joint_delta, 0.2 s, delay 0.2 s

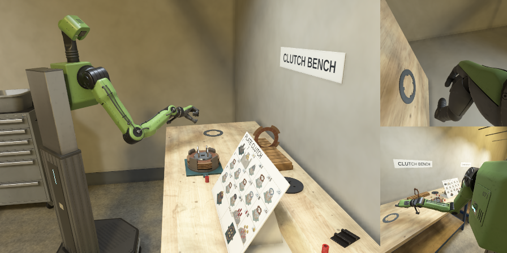R joints 8 28 100 -34 -17, 616 -378 139, 58 -56 -59, 82 42 40, 17, tips 17 24 106, 17 70 107, 7 44 75, -10 40 66. Torso joints 779. Base. Camera -664 -1451 646, 71 63 -32, 66 -75 -5

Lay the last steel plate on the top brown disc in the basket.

R661423324333644501t500500500i500499500m500500500r500500500 B500500500
